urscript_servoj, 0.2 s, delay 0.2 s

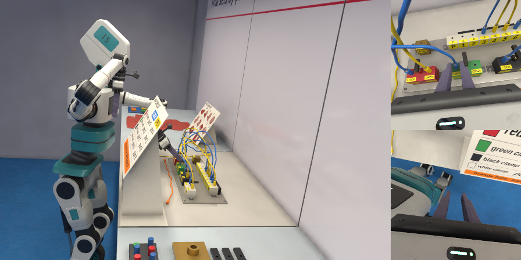R joints 137 57 -79 126 -34 112 66, 212 -223 358, -5 -1 -100, 29 -96 0, 32. L joints 83 12 -102 104 -142 95 111, 533 40 73, 69 18 -70, 25 -97 0, 21. Torso joints 383. Base. Camera 659 -1840 752, -3 97 -25, 99 6 11
servoj([2.3838, 0.9951, -1.3797, 2.2027, -0.5937, 1.9496, 1.1568]) # right
rq_move(192) # right
servoj([1.4523, 0.2146, -1.7778, 1.8189, -2.4864, 1.6526, 1.9337]) # left
rq_move(212) # left
set_torso([0.383])
set_base([0.000, 0.000, 0.0000])

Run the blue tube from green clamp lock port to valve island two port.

servoj([2.3833, 0.9963, -1.3797, 2.2052, -0.5940, 1.9483, 1.1573]) # right
servoj([1.4601, 0.2125, -1.7666, 1.8362, -2.4735, 1.6730, 1.9377]) # left
rq_move(200) # left
set_base([0.000, 0.000, 0.0001])
